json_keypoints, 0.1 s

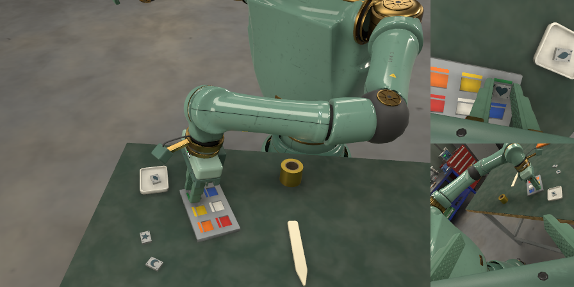R 454 -237 1148, 3 92 -40, 92 -19 -36, 110. L 621 154 866, 11 -17 -98, -40 -91 11, 24. Camera 979 635 1457, -52 -59 -62, -74 67 -1
{"right": {"points": [450.0, -347.1, 1195.6, 394.7, -224.7, 1171.3, 513.6, -249.2, 1124.9]}, "left": {"points": [607.6, 174.9, 983.1, 611.7, 134.3, 868.1, 629.5, 174.4, 863.0]}}

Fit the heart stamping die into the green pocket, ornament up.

{"right": {"points": [449.7, -347.0, 1195.7, 394.4, -224.7, 1171.3, 513.4, -249.2, 1125.1]}, "left": {"points": [600.7, 170.7, 981.0, 612.5, 136.0, 865.1, 628.4, 171.8, 862.7]}}
